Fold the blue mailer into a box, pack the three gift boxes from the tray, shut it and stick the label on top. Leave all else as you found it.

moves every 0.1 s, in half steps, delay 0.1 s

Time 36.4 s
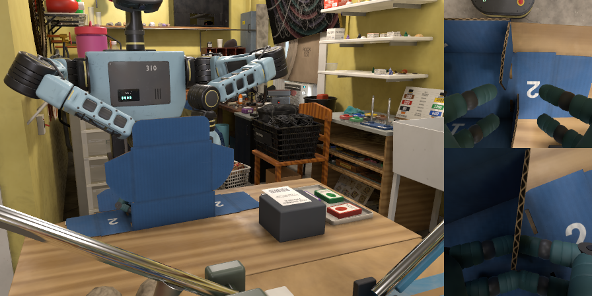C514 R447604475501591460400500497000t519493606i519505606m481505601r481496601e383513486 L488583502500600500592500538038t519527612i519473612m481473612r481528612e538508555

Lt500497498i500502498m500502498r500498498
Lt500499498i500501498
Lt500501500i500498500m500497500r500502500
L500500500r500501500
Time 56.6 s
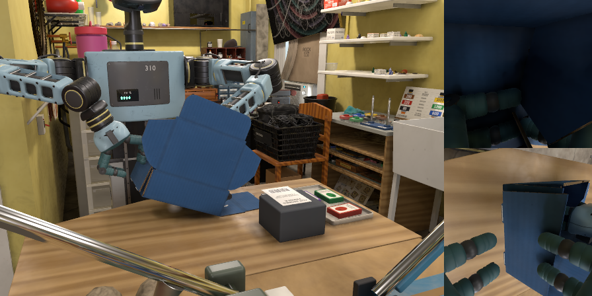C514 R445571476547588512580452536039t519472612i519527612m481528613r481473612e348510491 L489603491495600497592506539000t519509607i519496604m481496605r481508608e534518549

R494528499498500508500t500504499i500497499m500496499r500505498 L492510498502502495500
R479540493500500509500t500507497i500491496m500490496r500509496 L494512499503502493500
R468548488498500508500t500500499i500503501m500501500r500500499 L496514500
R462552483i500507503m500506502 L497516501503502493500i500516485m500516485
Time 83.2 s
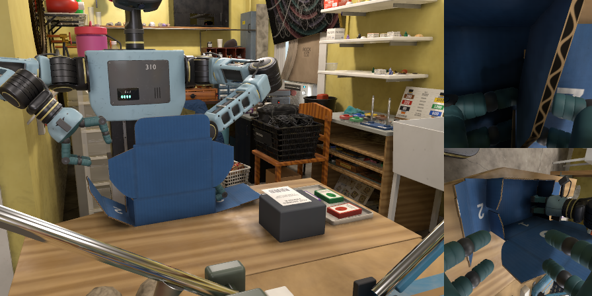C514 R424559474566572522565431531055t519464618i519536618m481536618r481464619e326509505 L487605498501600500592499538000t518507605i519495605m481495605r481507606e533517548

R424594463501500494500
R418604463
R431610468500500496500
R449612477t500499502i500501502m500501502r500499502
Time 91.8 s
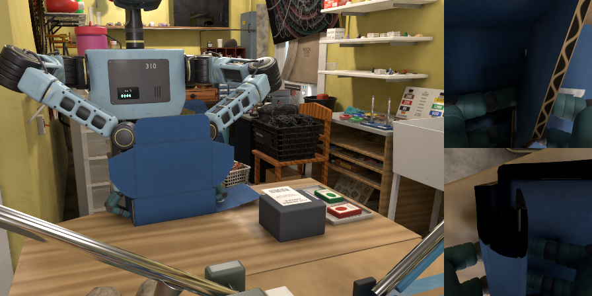C514 R441605481503600494593500537006t519487606i519509604m481509603r481487605e375509485 L487605498501600500592499538000t518507605i519495605m481494605r481507606e533517548

Rt500511492i500485489m500485490r500517487 L500498504t500502500i500498500m500498500r500502500
Rt500512490i500484486m500484486r500518484 L506486507t500501500i500499500m500499500r500501500
R498518499t500511491 L517452512496502500500t500502500i500498500m500498500r500502500
Rr500517485 L529416518491502500500i500500499m500500499r500500499
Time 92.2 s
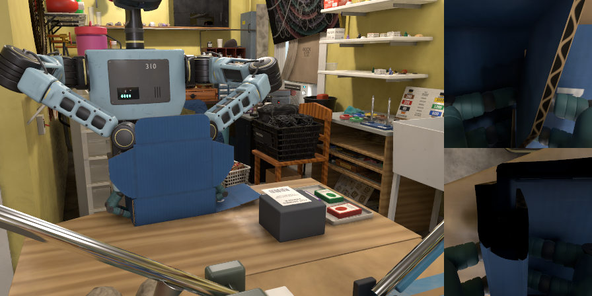C514 R441605481503600494593500537003t519488606i519507604m481507605r481488605e375509486 L487605498501600500592499538000t518509606i519492606m481492606r481509606e533517548

L537394526488502508500t500513501i500486501m500486501r500513501
L544394533489500519500t500520504i500481504m500482504r500518504
L555414538485502537500t500515505i500483505m500483505r500516505
L570438543482502553500
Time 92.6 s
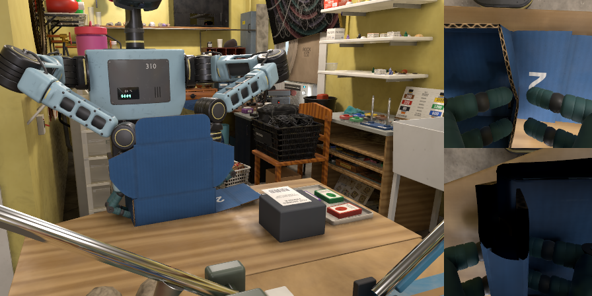C514 R441605480503600494593500538003t519488606i519507604m481507605r481489605e375509485 L492590502497600494593505537020t518519608i519483607m481483607r481517607e542510559

L584460547480502563500
L592478549479502565500
L590514543482502553500
L584550536486502535500
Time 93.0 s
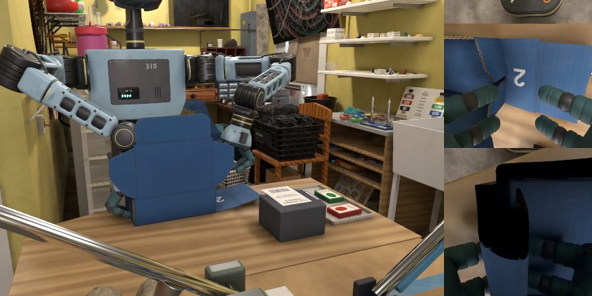C514 R441605480503600494593500538003t519488606i519507604m481507605r481489605e375509485 L506581510461591483584542533037t518527611i519474611m481473611r481526611e553515591

L574580531494500519500
L564592527
L542570519
L522540510
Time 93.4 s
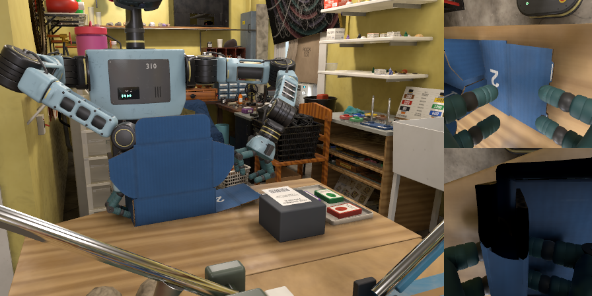C514 R441605480503600494593500538003t519488606i519507604m481507605r481489605e375509485 L517591515451584479579554531037t518527611i519473611m481473611r481527611e553518597

hold
hold
hold
hold
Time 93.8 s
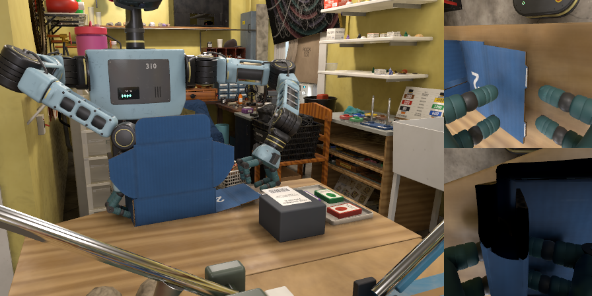C514 R441605480503600494593500538003t519488606i519507604m481507605r481489605e375509485 L520596516451585480579553531037t518527611i519473611m481473611r481527611e553519597

hold
hold
hold
L496498498
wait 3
L489516499
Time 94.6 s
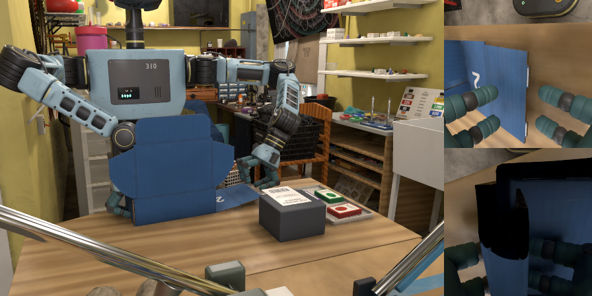C514 R441605480503600494593500538003t519488606i519507604m481507605r481489605e375509485 L520596516451585480579553531037t518527611i519473611m481473611r481527611e553519597

L478530499500498500500
L465530495
L458516490
L457498485
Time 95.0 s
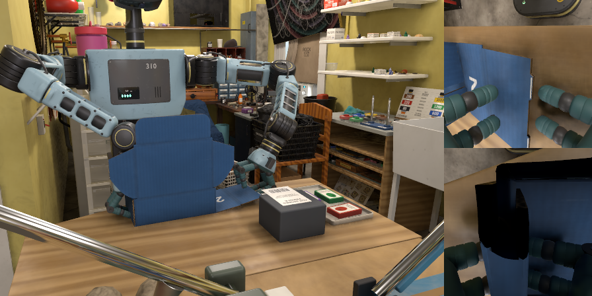C514 R441605480503600494593500538003t519488606i519507604m481507605r481489605e375509485 L516600515451585479579553532037t518527611i519473611m481473611r481527611e553520595

L461482484498500499500
L466470487
L473464492e502484496
L482472496
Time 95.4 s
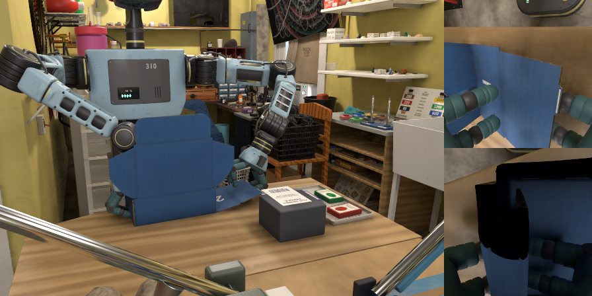C514 R441605480503600494593500538003t519488606i519507604m481507605r481489605e375509485 L510597513451585479579553531037t518527611i519473611m481473611r481527611e553520593

L490482498
hold
hold
hold
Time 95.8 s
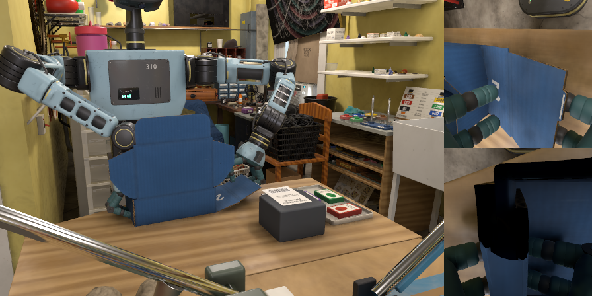C514 R441605480503600494593500538003t519488606i519507604m481507605r481489605e375509485 L509594513451585479579553531037t518527611i519473611m481473611r481527611e553518593

L482468485498500499500
L466436473
L444412459496500498500
L429408452496500498500
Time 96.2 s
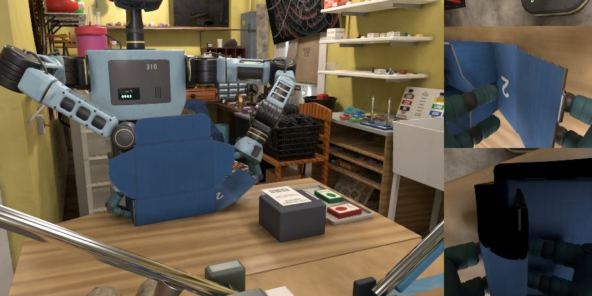C514 R441605480503600494593500538003t519489606i519507604m481507605r481489605e375509485 L506588511451585478579553531037t518527611i519473611m481473611r481527611e553517592

L413416445495500498500
L402432444495500496500
L393456446498500490500
L389480449502498486500e466468388
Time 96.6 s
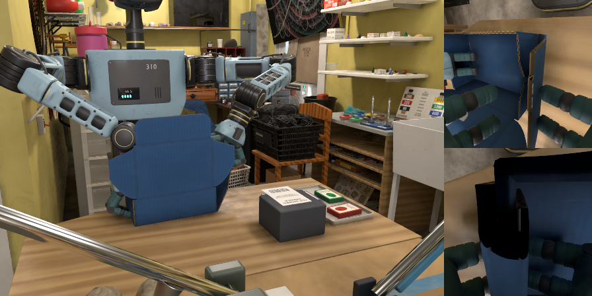C514 R441605480503600494593499538003t519489606i519507604m481507605r481489605e375509485 L489574501454585476580552530038t518527611i519473611m481473611r481527611e551512580

L397508455506498477500e451464376
L419526465509498471500t500506505i500493506m500493506r500506505e448470388
L480508491504498486500t500510507i500491507m500491507r500508506e482488463
L542480515497500507500t499511507e524504553
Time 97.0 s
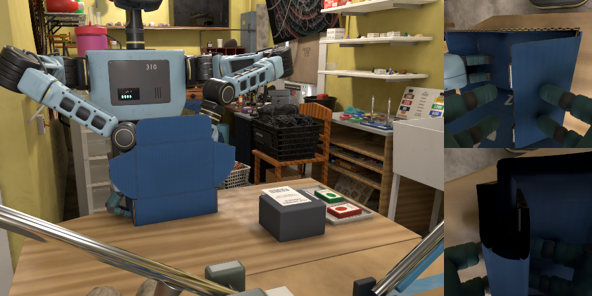C514 R441605480503600494593499538003t519489606i519507604m481507605r481489605e375509485 L476576495466592479586540532046t519531615i519469615m481469615r481531615e544507563

L593468538489502524500t499509505m500496503
L616472549485502533500t499507504i500497502m500497502r500503502
L624490552484502535500t500503502
L625508553486502535500t501498499r500502501
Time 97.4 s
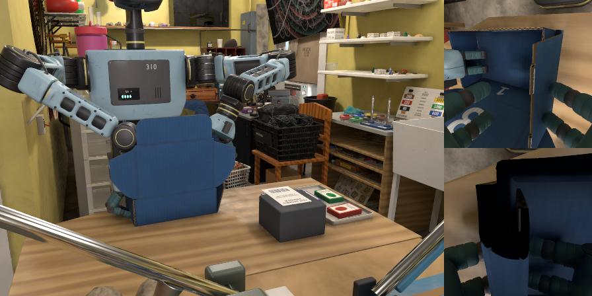C514 R441605480503600494593500538003t519489606i519507604m481507605r481489605e375509485 L490571501454585474580552529060t518541621i519464618m481464618r481535618e550510577

L627520554488502532500t501496498r500501501
L620524550488502527500
L584518536492502518500
L545512521
